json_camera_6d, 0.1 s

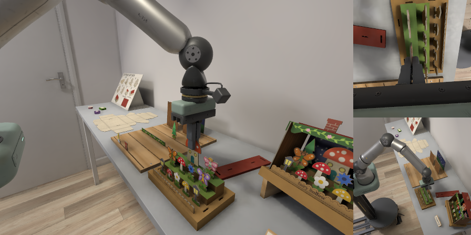R 45 71 437, 1 95 30, -80 19 -57, 2. Base. Camera 315, -1 -95 -30
{"arm": {"position": [0.045, 0.071, 0.437], "rotation": [0.603, 0.238, -0.762, -0.798, 0.188, -0.573], "gripper": 0.002}, "base": [0.000, 0.000, 0.000]}

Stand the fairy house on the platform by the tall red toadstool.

{"arm": {"position": [0.045, 0.078, 0.439], "rotation": [0.603, 0.238, -0.762, -0.798, 0.187, -0.573], "gripper": 0.000}, "base": [0.000, 0.000, 0.000]}
